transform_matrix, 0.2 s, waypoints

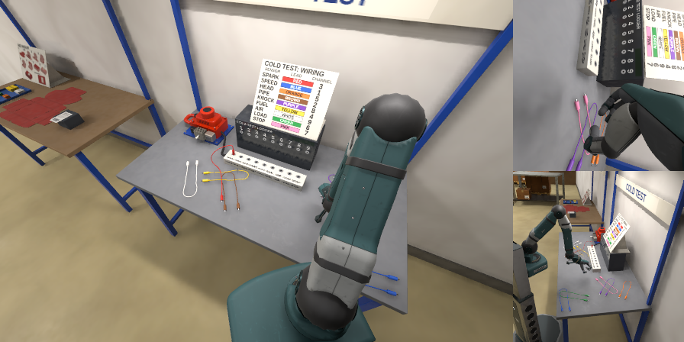R 401 -287 118, -1 -59 -80, 100 2 -3, 13, tips 17 27 106, 17 67 108, 6 43 74. Base. Head -15 49. Camera 16 153 856, 64 -17 -75, -26 -97 0
matrix: -0.036 0.999 -0.012 0.401 0.805 0.022 -0.593 -0.287 -0.593 -0.031 -0.805 0.118; gripper: 0.013; thumb: 0.017 0.027 0.106; index: 0.017 0.067 0.108; middle: 0.006 0.043 0.074
base: 0.000 0.000 0.000
head: -0.259 0.854

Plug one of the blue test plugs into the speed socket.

matrix: 0.099 0.987 -0.130 0.341 0.838 -0.153 -0.524 -0.315 -0.536 -0.057 -0.842 0.116; index: 0.017 0.067 0.107
head: -0.260 0.855
